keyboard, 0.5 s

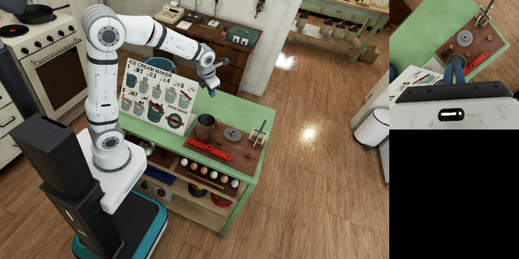R 153 652 834, 31 93 18, 50 1 -87, 7. Base. Camera 1751, 8 73 68, 99 -11 0

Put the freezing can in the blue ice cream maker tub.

> a14 f91 s14 e1 z67
